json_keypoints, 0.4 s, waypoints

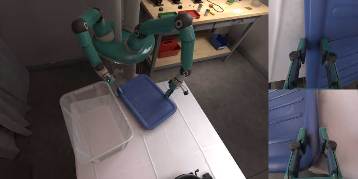R 450 229 54, 28 87 -41, 86 -42 -28, 23. L 298 547 49, 35 -18 -92, 83 -40 39, 25. Camera 932 544 934, -52 -22 -82, -46 89 6
{"right": {"points": [416.4, 124.8, 102.8, 431.8, 237.9, 59.7, 469.2, 219.8, 47.4]}, "left": {"points": [256.6, 568.1, 159.4, 316.9, 537.8, 57.7, 280.1, 555.7, 40.3]}}

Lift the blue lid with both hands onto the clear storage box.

{"right": {"points": [405.7, 117.9, 259.0, 431.2, 226.3, 213.2, 448.4, 218.0, 207.4]}, "left": {"points": [247.1, 561.7, 316.0, 297.7, 537.0, 209.5, 281.1, 545.0, 201.7]}}
